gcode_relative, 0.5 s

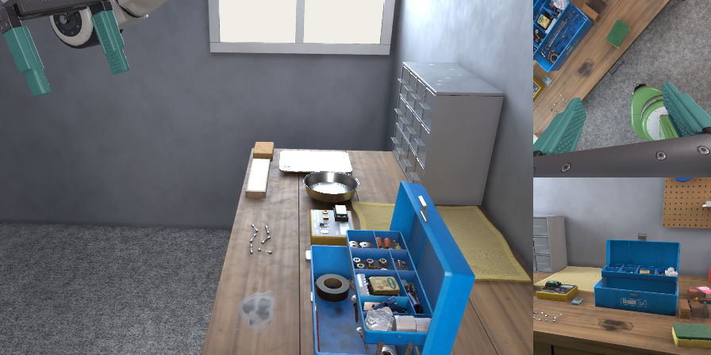R 144 -412 456, 13 -28 -95, -99 -14 -9, 94. Camera -74 -990 575, 61 68 -40, 75 -67 0

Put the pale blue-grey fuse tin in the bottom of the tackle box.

G91 G1 X28.8 Y-8.2 Z-17.0 A-0.7 B1.9 C1.7 S59.0
